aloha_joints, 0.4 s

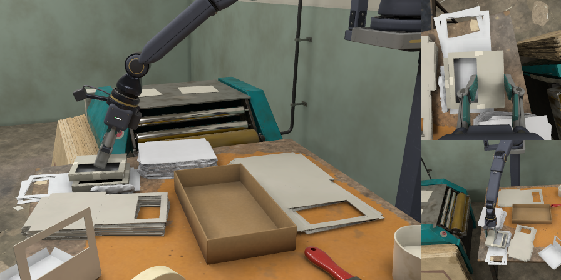R joints 17 93 3 37 0 27 -6, 747 -170 41, 40 -7 -92, -19 -98 0, 52. Camera 795 757 402, -30 -89 -34, -95 31 0
[0.292, 1.619, 0.054, 0.641, -0.006, 0.469, -0.111, 0.54]

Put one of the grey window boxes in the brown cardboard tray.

[0.252, 1.373, 0.029, 1.008, -0.002, 0.343, -0.066, 0.48]
